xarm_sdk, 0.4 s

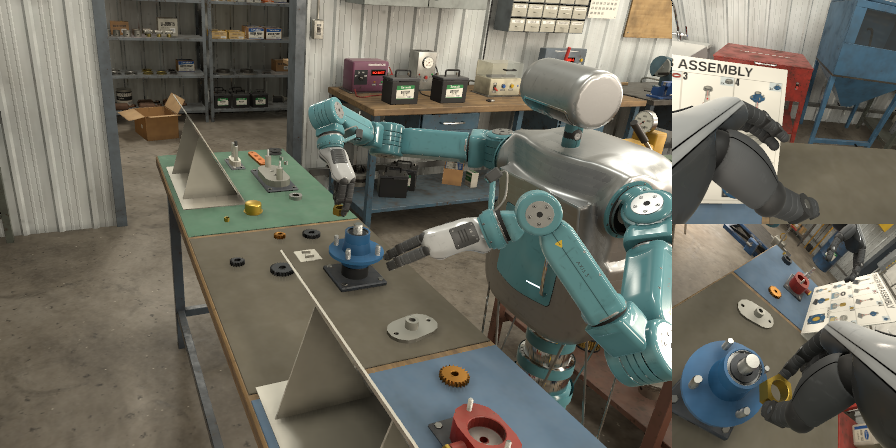R 547 -184 174, 0 -1 -100, 6 100 -1, 15, tips 14 26 124, 15 67 125, 7 45 63. L 563 176 234, 23 -73 -64, -96 -29 0, 70, tips 15 -4 125, 21 -90 126, 4 -90 125. Base. Camera 1004 925 657, -34 -85 -40, -94 35 6
right.set_servo_cartesian([547.3, -184.3, 173.7, -179.7, 0.0, 176.7])
right.set_gripper_position(130)
right.move_thumb(14.0, 26.3, 123.9)
right.move_index(14.7, 67.3, 125.1)
right.move_middle(6.7, 44.6, 62.9)
left.set_servo_cartesian([562.9, 176.4, 233.6, -179.7, -50.2, -73.2])
left.set_gripper_position(623)
left.move_thumb(15.0, -4.5, 124.7)
left.move_index(21.2, -89.8, 125.8)
left.move_middle(4.2, -89.9, 125.4)
base.move(0.0, 0.0, 0.0)

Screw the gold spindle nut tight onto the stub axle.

right.set_servo_cartesian([545.4, -181.8, 174.8, -179.9, 0.0, 178.0])
right.set_gripper_position(1)
right.move_thumb(15.3, 45.0, 118.2)
right.move_index(17.7, 48.5, 119.3)
right.move_middle(6.8, 44.7, 62.8)
left.set_servo_cartesian([562.8, 176.5, 233.9, -179.7, -50.2, -73.2])
left.set_gripper_position(626)
left.move_thumb(15.1, -4.1, 124.7)
left.move_index(21.1, -90.0, 125.8)
left.move_middle(4.2, -90.0, 125.3)
